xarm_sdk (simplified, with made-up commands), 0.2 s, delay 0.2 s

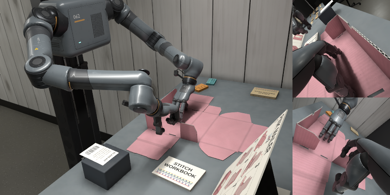R 617 -147 87, 5 17 -98, 14 98 17, 27, tips 17 16 108, 27 76 109, 6 44 75, -13 40 67. L 541 76 17, 0 -3 -100, -3 100 -3, 96, tips 17 11 121, 29 -106 123, 6 -107 125, -18 -107 121. Base. Camera 1089 -875 627, -55 72 -43, 81 58 -8
right.set_servo_cartesian([616.7, -147.1, 87.2, 170.1, 1.4, 171.8])
right.set_gripper_position(242)
right.move_thumb(17.1, 16.3, 108.0)
right.move_index(26.7, 76.4, 109.0)
right.move_middle(5.6, 43.7, 74.9)
right.move_ring(-13.1, 40.2, 66.6)
left.set_servo_cartesian([541.0, 76.4, 16.6, -178.2, 0.2, -178.1])
left.set_gripper_position(850)
left.move_thumb(17.2, 11.3, 121.4)
left.move_index(29.1, -106.1, 123.4)
left.move_middle(5.6, -107.0, 124.7)
left.move_ring(-18.0, -107.2, 121.2)
base.move(0.0, 0.0, 0.0)

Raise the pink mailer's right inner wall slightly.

right.set_servo_cartesian([578.8, -206.8, 51.1, 174.9, 0.5, 181.4])
right.set_gripper_position(245)
right.move_thumb(17.0, 16.2, 108.0)
right.move_index(26.7, 76.4, 109.3)
right.move_middle(5.6, 43.8, 75.4)
right.move_ring(-13.1, 40.2, 66.7)
left.set_servo_cartesian([540.1, 77.3, -3.8, -181.1, -1.2, -177.7])
left.move_thumb(17.3, 7.0, 122.5)
left.move_index(28.8, -106.3, 123.4)
left.move_middle(5.6, -110.9, 125.6)
left.move_ring(-17.7, -107.1, 121.3)
